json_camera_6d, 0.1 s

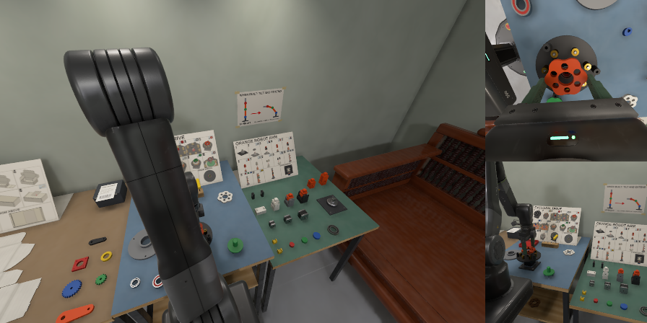R -182 257 707, -1 81 58, -33 -55 76, 81. Base. Camera 740, 0 -81 -58
{"arm": {"position": [-0.182, 0.257, 0.707], "rotation": [-0.942, 0.186, -0.278, -0.335, -0.552, 0.764], "gripper": 0.081}, "base": [0.000, 0.000, 0.000]}

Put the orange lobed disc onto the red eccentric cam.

{"arm": {"position": [-0.182, 0.257, 0.708], "rotation": [-0.942, 0.188, -0.277, -0.334, -0.558, 0.759], "gripper": 0.071}, "base": [0.000, 0.000, 0.000]}
